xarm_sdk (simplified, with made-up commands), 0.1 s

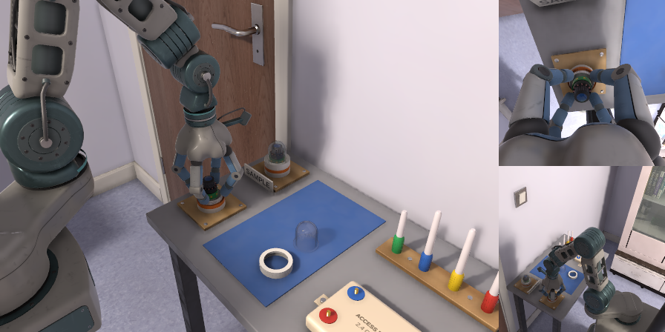R 464 58 52, 0 0 -100, -82 -57 0, 46, tips 0 -33 157, 33 0 157, 0 33 157, -32 0 157. Camera 75 -551 591, 52 64 -56, 75 -66 -4
arm.set_servo_cartesian([464.3, 57.9, 51.7, 180.0, -0.2, -55.3])
arm.set_gripper_position(246)
arm.move_thumb(0.0, -32.6, 157.4)
arm.move_index(32.5, 0.0, 157.0)
arm.move_middle(0.0, 32.8, 157.2)
arm.move_ring(-32.4, 0.0, 157.1)

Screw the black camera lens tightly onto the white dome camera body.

arm.set_servo_cartesian([464.5, 57.7, 51.1, 179.9, -0.1, -53.6])
arm.set_gripper_position(250)
arm.move_thumb(0.0, -32.9, 157.5)
arm.move_index(33.1, 0.0, 157.2)
arm.move_middle(0.0, 33.5, 156.9)
arm.move_ring(-33.0, 0.0, 157.3)
